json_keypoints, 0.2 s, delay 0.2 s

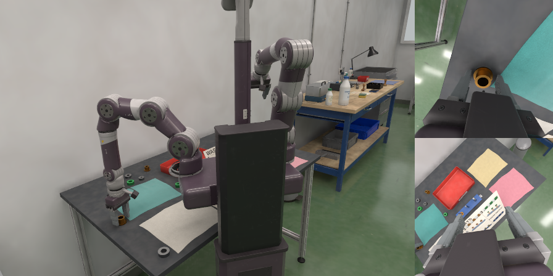R 349 -188 468, 54 0 -84, 0 -100 0, 94. L 172 474 21, 0 0 -100, 77 -64 0, 55. Base. Camera -941 287 761, 92 -17 -34, -20 -98 -4
{"right": {"points": [284.3, -188.5, 569.5, 348.9, -131.1, 468.6, 348.8, -245.1, 468.1]}, "left": {"points": [172.4, 474.0, 141.1, 200.8, 450.3, 20.9, 143.0, 498.3, 21.3]}, "base": [0.0, 0.0, 0.000]}

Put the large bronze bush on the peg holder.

{"right": {"points": [284.3, -188.2, 569.4, 349.1, -130.8, 468.6, 349.0, -244.8, 468.0]}, "left": {"points": [172.5, 474.2, 141.6, 199.8, 451.6, 21.4, 144.2, 497.7, 21.8]}}
